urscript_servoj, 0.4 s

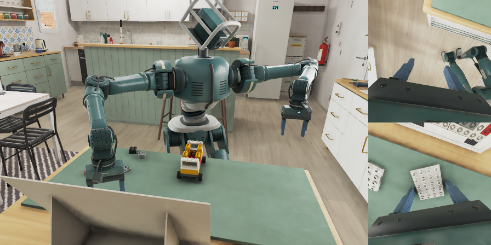R joints 98 63 -116 72 -81 73 4, 497 -484 27, 1 0 -100, 5 -100 0, 78. L joints 121 73 -123 124 -84 83 23, 359 311 108, -1 1 -100, -44 -90 0, 75. Torso joints 351. Base. Camera 1192 -432 546, -89 26 -36, 27 96 1
servoj([1.7045, 1.0955, -2.0221, 1.2501, -1.4072, 1.2712, 0.0665]) # right
rq_move(74) # right
servoj([2.1096, 1.2664, -2.1421, 2.1694, -1.4722, 1.4508, 0.4005]) # left
rq_move(81) # left
set_torso([0.351])
set_base([0.000, 0.000, 0.0000])

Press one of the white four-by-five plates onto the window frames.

rq_move(134) # right
set_base([0.000, 0.000, -0.0002])
